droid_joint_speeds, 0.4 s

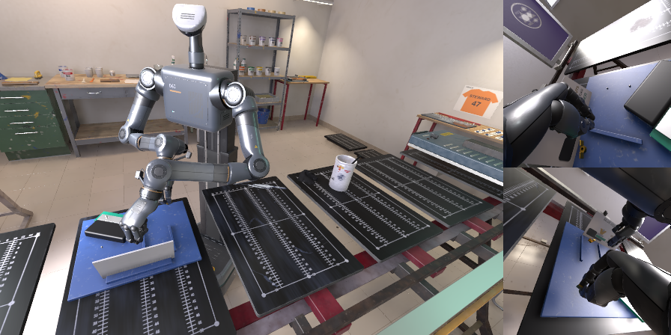R joints 21 23 -71 121 -4 -81 55, 376 80 50, 0 0 -100, 89 46 0, 0, tips 17 41 123, 24 54 125, 6 53 124, -13 40 61. L joints 21 35 -38 109 13 -75 50, 578 147 68, -1 0 -100, -100 1 1, 0, tips 17 -41 123, 24 -52 125, 6 -50 124, -13 -40 62. Torso joints 767. Base. Camera 919 651 648, -80 -33 -50, -42 90 8

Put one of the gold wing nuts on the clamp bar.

[0.01, 0.02, 0.02, 0.01, 0.03, 0.01, -0.02, 1.00, 0.000, 0.000, 0.000, 0.000, 0.000, 0.000, 0.000, 0.001, 0.003, 0.000, 0.003, -0.008, -0.01, 0.00, 0.00, 0.01, 0.00, 0.03, -0.01, 1.00, 0.000, 0.000, 0.000, 0.000, -0.003, 0.000, 0.000, 0.000, 0.000, 0.000, -0.001, -0.003, 0.000, 0.000, 0.000, 0.000]
